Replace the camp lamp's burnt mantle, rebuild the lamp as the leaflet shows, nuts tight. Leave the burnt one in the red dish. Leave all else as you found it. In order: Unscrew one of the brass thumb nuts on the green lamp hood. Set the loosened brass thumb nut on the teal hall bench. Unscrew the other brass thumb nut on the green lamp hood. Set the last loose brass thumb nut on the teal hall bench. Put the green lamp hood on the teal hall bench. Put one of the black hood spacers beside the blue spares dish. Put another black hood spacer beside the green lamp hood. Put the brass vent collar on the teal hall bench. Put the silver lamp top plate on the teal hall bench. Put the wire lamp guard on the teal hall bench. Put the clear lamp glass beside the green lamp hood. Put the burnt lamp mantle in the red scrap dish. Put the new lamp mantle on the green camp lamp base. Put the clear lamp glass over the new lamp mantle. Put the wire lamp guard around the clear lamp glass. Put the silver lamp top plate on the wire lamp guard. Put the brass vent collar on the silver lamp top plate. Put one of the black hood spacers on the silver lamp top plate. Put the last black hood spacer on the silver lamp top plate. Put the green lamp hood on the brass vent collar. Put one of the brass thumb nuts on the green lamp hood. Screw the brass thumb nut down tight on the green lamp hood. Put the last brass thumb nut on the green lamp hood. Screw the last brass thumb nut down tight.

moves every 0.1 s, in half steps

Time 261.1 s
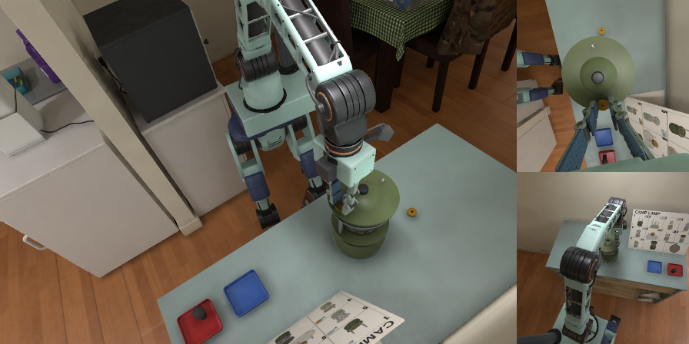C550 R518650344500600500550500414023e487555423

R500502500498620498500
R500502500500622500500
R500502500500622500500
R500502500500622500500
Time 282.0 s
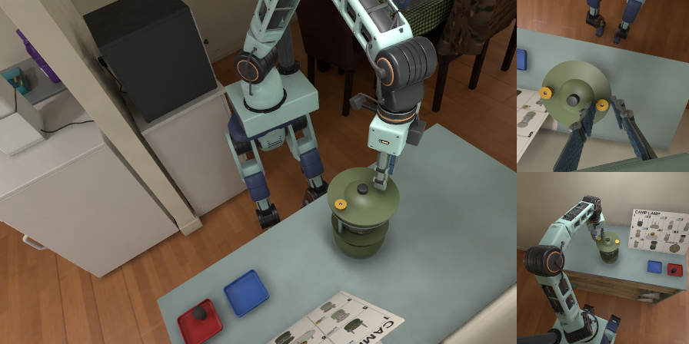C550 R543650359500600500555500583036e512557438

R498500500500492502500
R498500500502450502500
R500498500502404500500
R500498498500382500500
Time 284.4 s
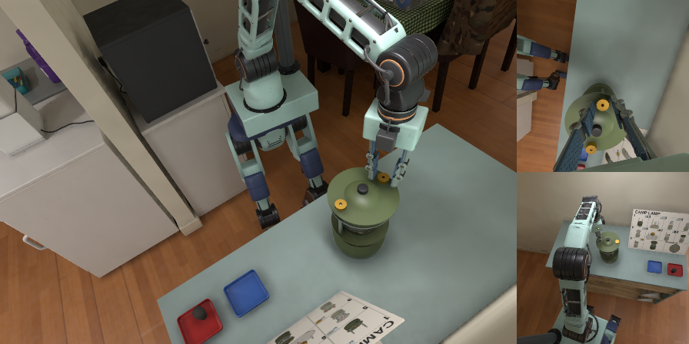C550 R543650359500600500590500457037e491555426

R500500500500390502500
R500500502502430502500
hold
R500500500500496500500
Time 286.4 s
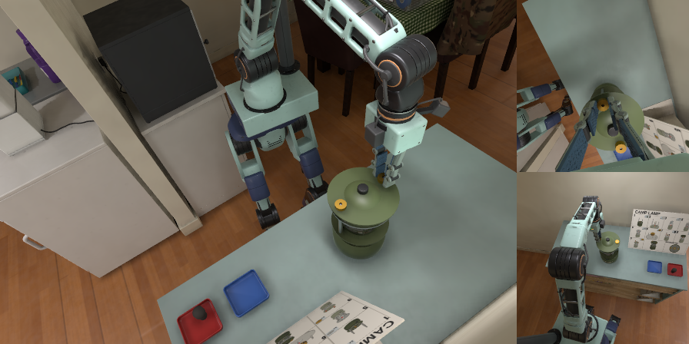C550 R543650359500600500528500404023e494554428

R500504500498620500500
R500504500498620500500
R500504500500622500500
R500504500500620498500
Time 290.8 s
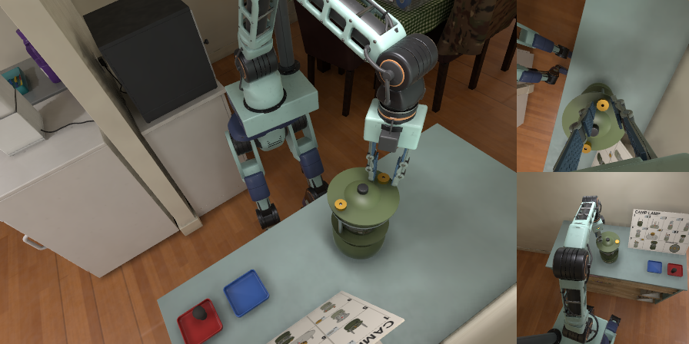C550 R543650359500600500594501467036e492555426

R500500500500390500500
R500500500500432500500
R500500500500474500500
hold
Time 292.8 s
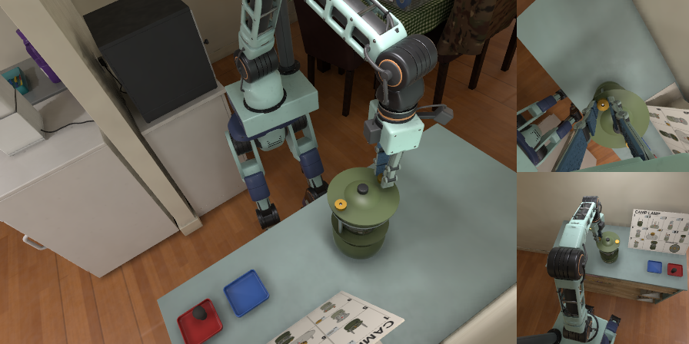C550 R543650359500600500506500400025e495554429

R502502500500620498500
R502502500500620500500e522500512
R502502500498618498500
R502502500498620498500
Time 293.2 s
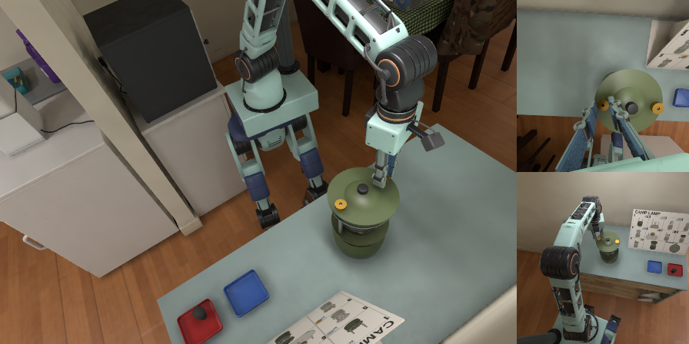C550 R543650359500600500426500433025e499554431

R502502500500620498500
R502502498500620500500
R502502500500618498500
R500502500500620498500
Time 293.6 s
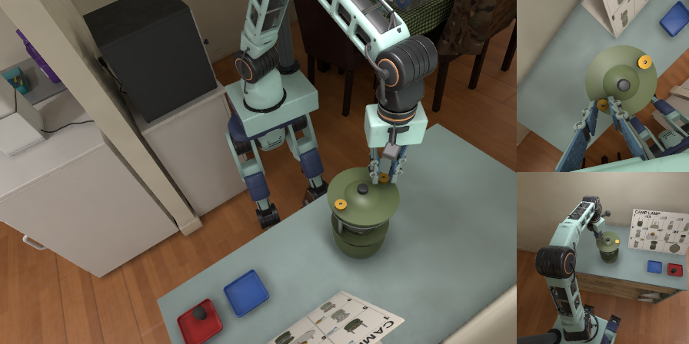C550 R543650359500600500401500516025e502555433

R500502500500620498500
R502502500498620500500
R502502500498620500500
R500502500498620498500e524506514
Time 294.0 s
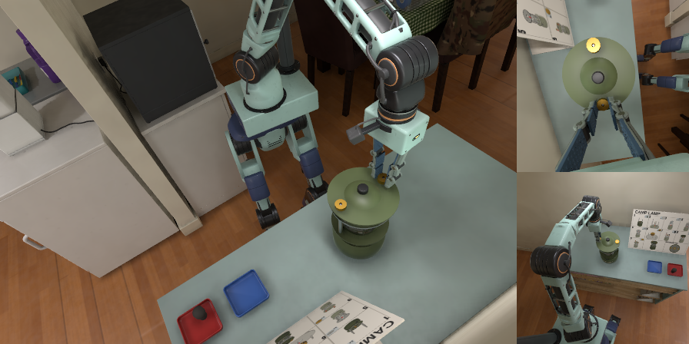C550 R543650359499600500451500587025e506555435

R500502500500620498500
R500502500498620500500
R500502500498618500500
R500502500500612500512
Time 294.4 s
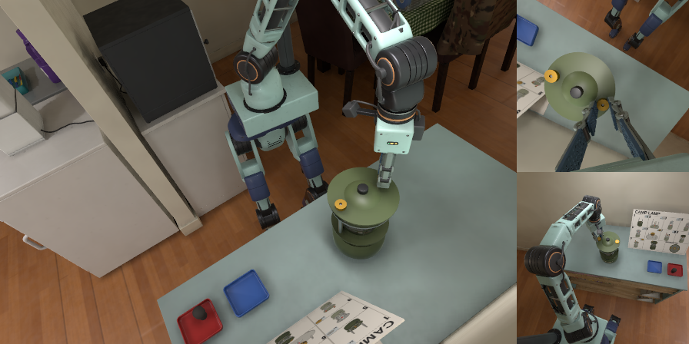C550 R543650359500600500526500596025e511557438

R500500500500570500500
R500500500500526500500
hold
R498500498500492500500
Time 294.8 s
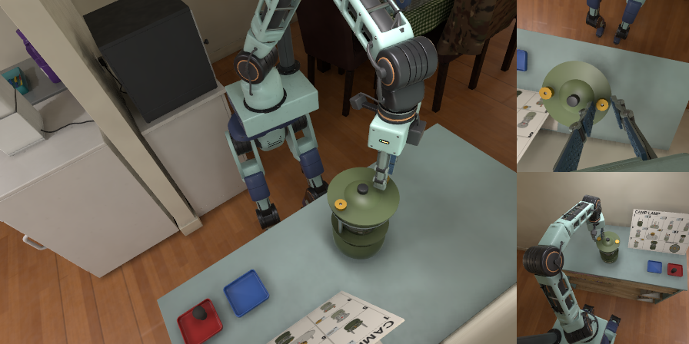C550 R543650359500600500555500584037e513557438

R498500498500450500500
R500498498500406500500
R500498500500384500500
R502498500500380500500
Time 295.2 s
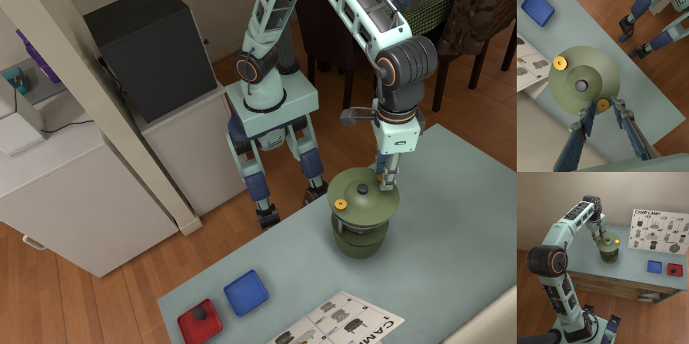C550 R543650359500600500489500599037e509556437

R502500500500380500500
R500500500500382502500
R500500500500380502500
R500500500500380500500
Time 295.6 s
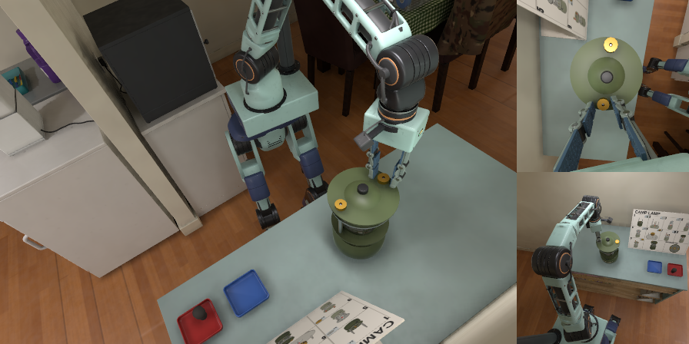C550 R543650359500600500415500553037e505555435

R500500500502380500500
R500500500502380502500
R500500500500382502500
R500500500500382500500
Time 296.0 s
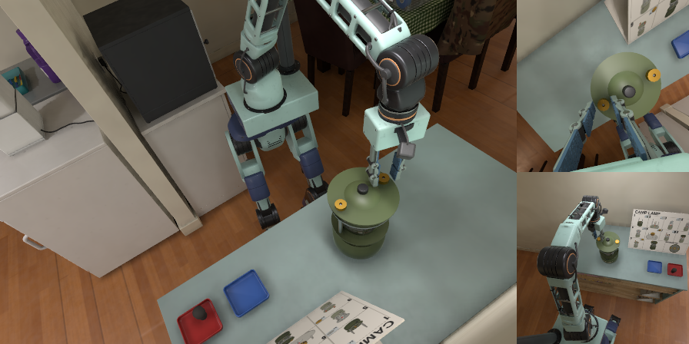C550 R543650359500600500406500467037e501555432

R500500500502380500500
R500502500502382502500
R500502500500382502500
R500500500500380500500
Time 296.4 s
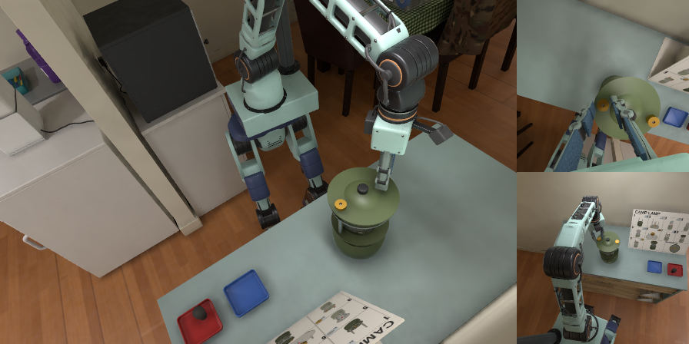C550 R543650359500600500467500406037e497555430

R500498500500380500500
R500500500500382502500e492500494
R500500500502380502500
R500500502502380502500
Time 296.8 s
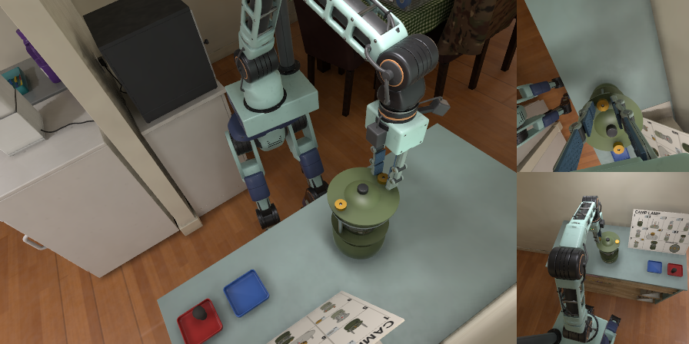C550 R543650359500600500553500415037e495555428

R498500500500380500500
R500500500500380500500
R500500500500380502500
R500500500500390502500
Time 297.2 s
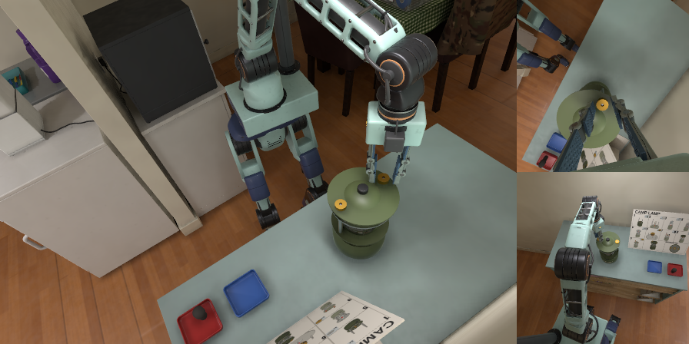C550 R543650359500600500599500487037e491555426

R500500500502430500500
R498500500500474500500
R500500500500496500500
hold
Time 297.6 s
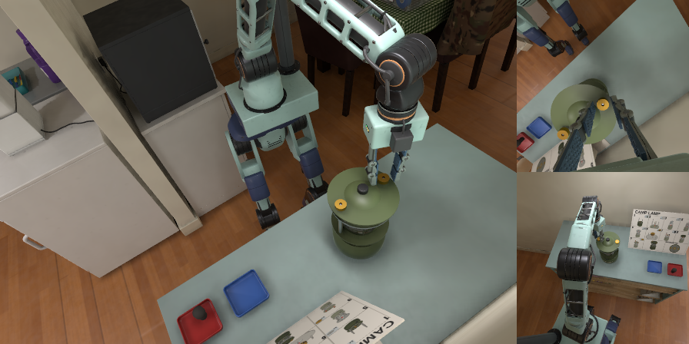C550 R543649359500600500600500509037e490555425

hold
R500500500500502500484
hold
R500500500500500500500
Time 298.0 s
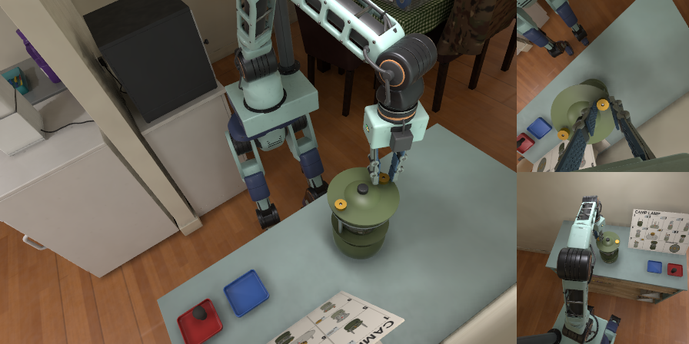C550 R543650359500600500600500508025e490555425

hold
R500500500500500500494
hold
R500500500500508500500
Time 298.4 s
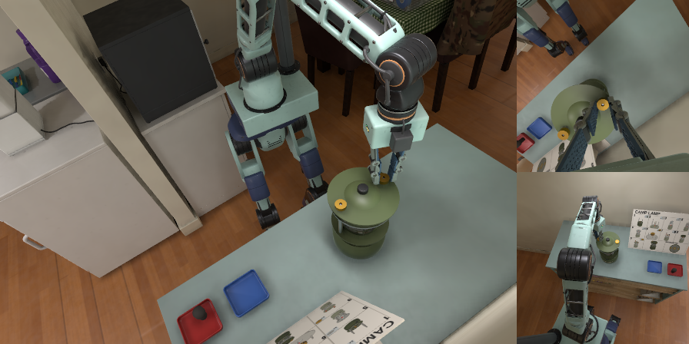C550 R543650359500600500600500508024e490555425

R502502500500550500500
R502502500500594498500
R502504500498614498500
R502504500498620498500
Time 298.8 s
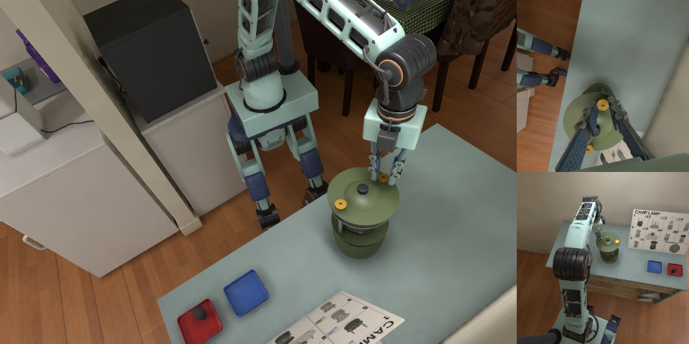C550 R543650359500600500588500452023e492555427

R502504500500620500500
R500504500500620498500
R500504500500620498500
R500504500500622498500
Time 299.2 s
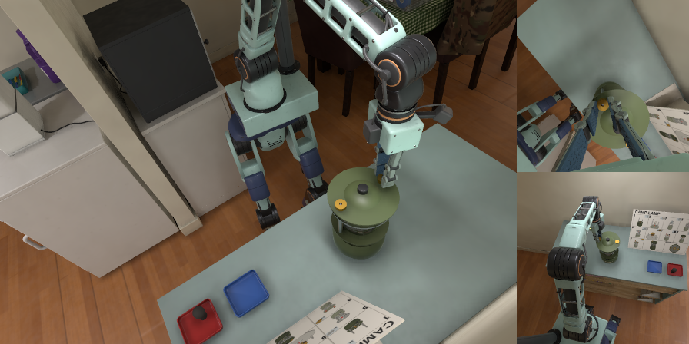C550 R543650359500600500506500400023e495554429

R502504500500620500500
R502504500500618500500e524500512
R500504500500618500500
R500504500500620498500
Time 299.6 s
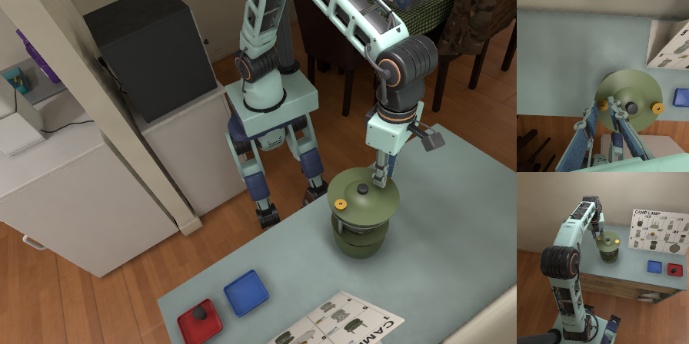C550 R543650359500600500426500433023e499554431

R500504500498620498500
R502504500498620500500
R502504500500620500500
R502504500500620498500
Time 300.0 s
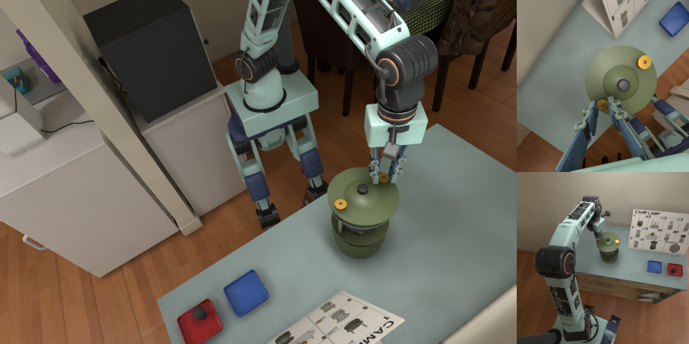C550 R543650359500600500400500505023e502555433

R502504500500618498500
R502504500500618498500
R502504500500620498500
R502504500500620500500
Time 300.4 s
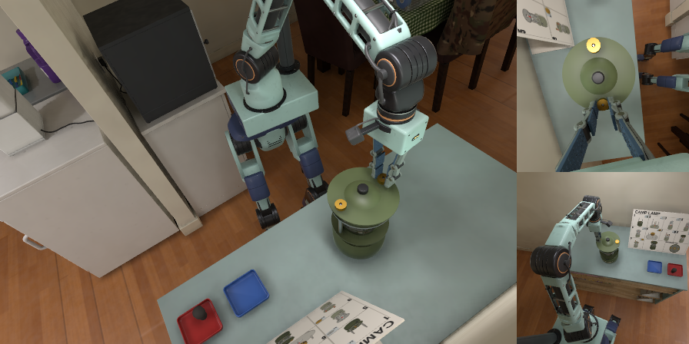C550 R543650359500600500451500587023e506555435

R502504500498620500500
R502502500498620500500e526508516
R502502500500618498500
R502502500500614498513
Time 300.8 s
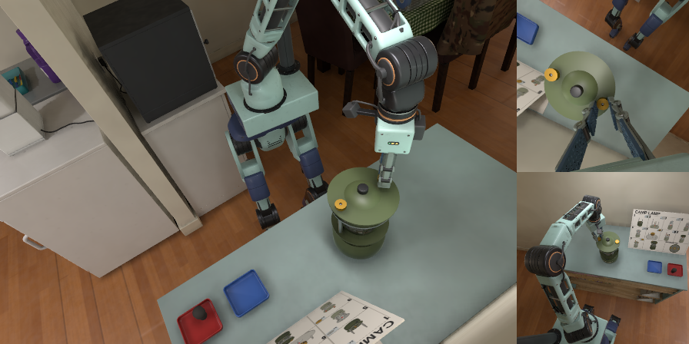C550 R543650359500600500536500593025e511557438

R498502500500574500500
hold
hold
R498500500500492500500
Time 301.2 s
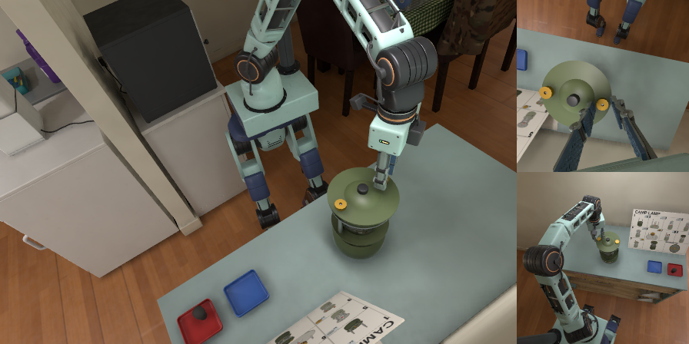C550 R543650359500600500554500584036e513557438

R498498500500450500500
R500498500500406502500
R500498498500384502500
R502500500500380500500
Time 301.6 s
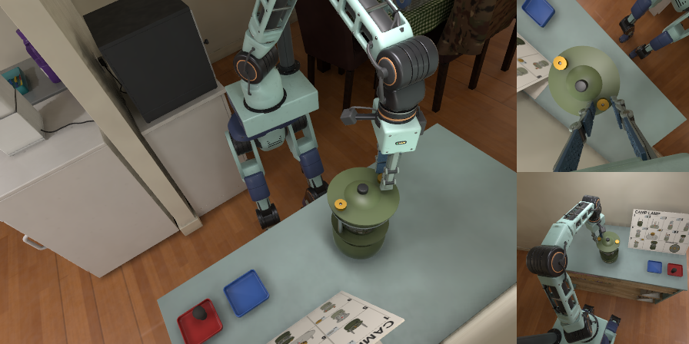C550 R543650359499600500489500599037e509556437

R500500500500380500500
R500500500500380500500
R502500500502382500500
R500500500502380502500
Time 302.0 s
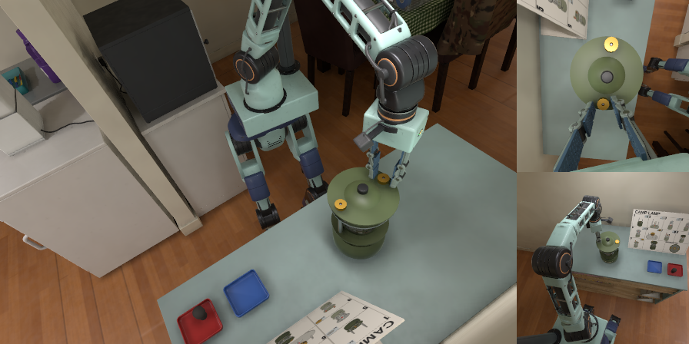C550 R543650359500600500415500553037e505555434

R500500500500380502500
R500500500500380500500
R500500500500380500500
R500500500500390502484
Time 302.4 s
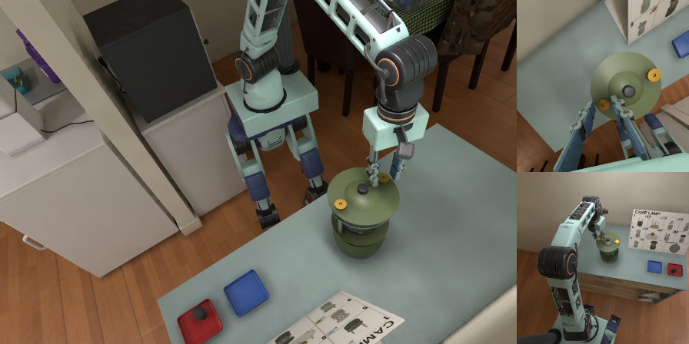C550 R543650359500600500405500468037e501555432

R500500500500430502500
R500500500502476500500
hold
R500500500500500500500
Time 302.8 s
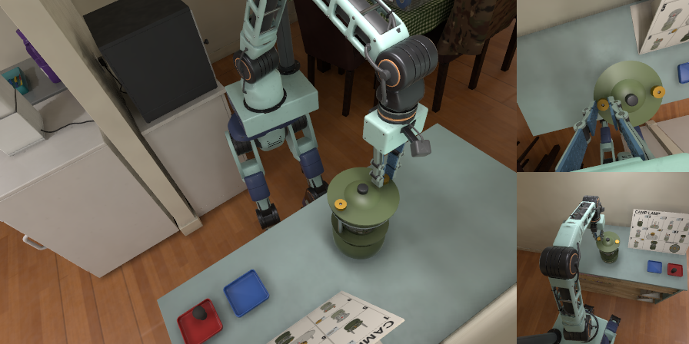C550 R543650359500600500414500449024e500555431

hold
R500500500500508500494
R500502500500550500500
R500502500500596500500
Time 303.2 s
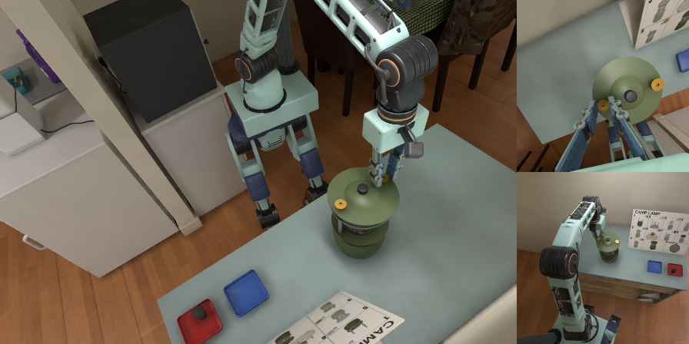C550 R543650359500600500404500472025e500555432

R500502500500618498500e522502512
R500502500498620498500
R502502500498620500500
R502500500500620500500
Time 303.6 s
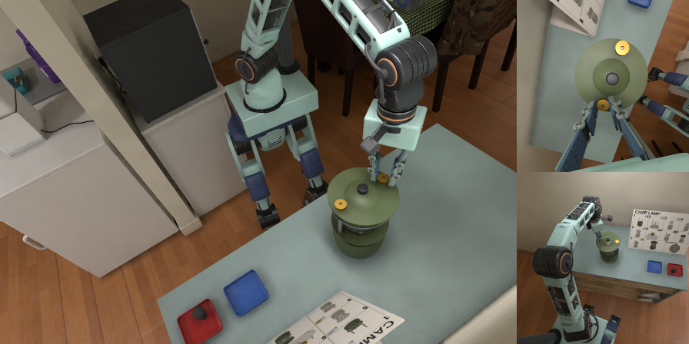C550 R543650359500600500418500557025e504555434

R502500500500620498500
R500500500498620498500
R500500500500622500500
R500500500500622500500
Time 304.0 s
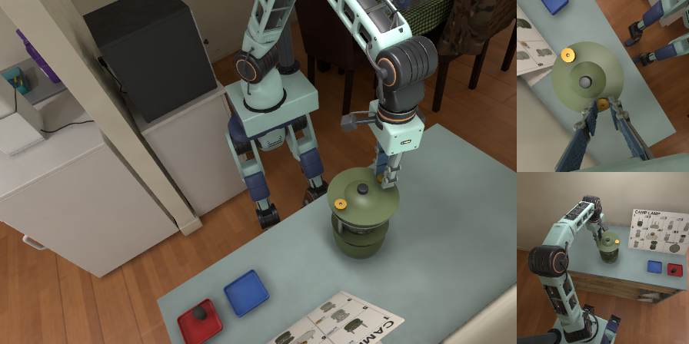C550 R543650359500600501494499600025e508556436

R500500500500620500500
R500500500498612498500
R500500500500572500500
R498500500500526500492
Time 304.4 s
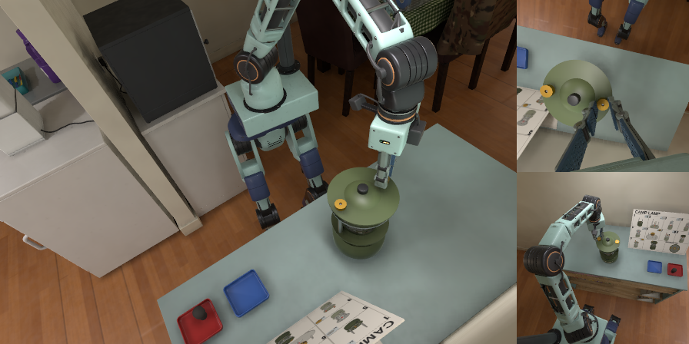C550 R543650359500600500555500584025e512557438

R500500500500506500504
hold
hold
hold
hold
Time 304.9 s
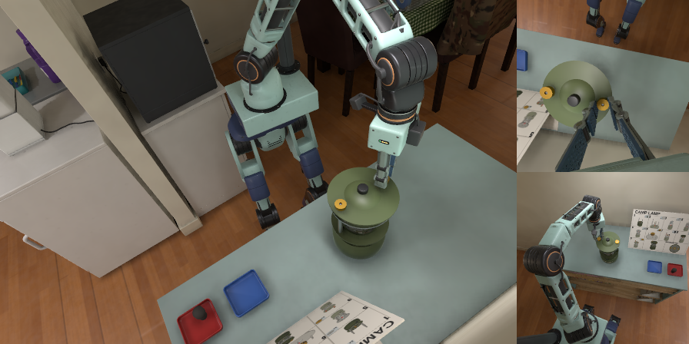C550 R543650359500600500555500583025e512557438

R500500500500500500512
hold
hold
hold
